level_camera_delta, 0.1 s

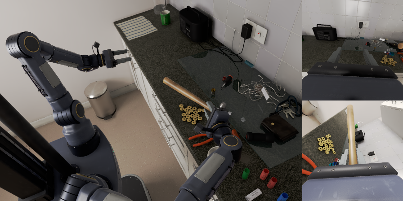R 123 654 552, -11 19 97, 34 -91 22, 24. L -235 607 939, 93 16 32, 32 1 -95, 70. Camera 844, -12 72 69, 99 17 0

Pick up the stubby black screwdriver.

R513494461511496486476 L550521509497497504491
